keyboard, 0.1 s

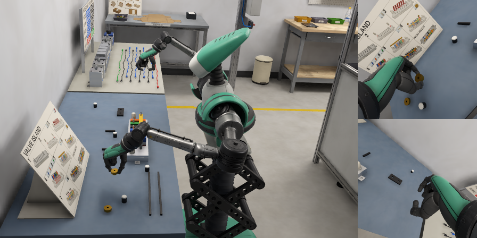R -143 673 1978, 0 100 -2, -100 0 -9, 16, tips 17 25 106, 17 68 108, 7 44 74, -10 40 66, -21 39 59. L -192 806 1178, -1 100 -1, 97 0 -24, 11, tips 15 -30 124, 16 -66 125, 7 -45 63, -10 -43 56, -22 -42 51. Base. Camera 897, 3 44 90, 100 -7 0

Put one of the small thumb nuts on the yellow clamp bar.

L> d7 r5 w25 e5 x11
